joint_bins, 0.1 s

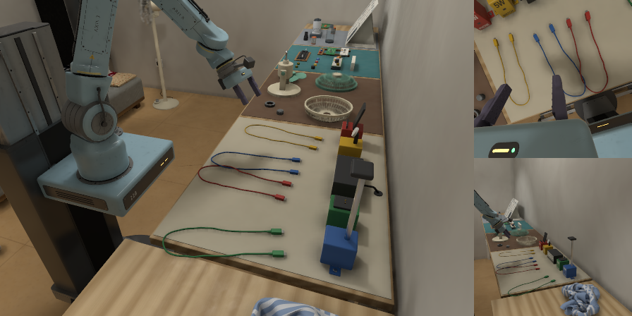R joints -73 17 -34 126 -57 32 -93, 444 228 203, 58 -16 -80, -21 -98 4, 72. Torso joints 468. Base. Camera 718 -631 608, -28 78 -56, 95 32 -2

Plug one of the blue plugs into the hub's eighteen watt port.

124 135 114 129 131 109 133 255 129 128 128 128
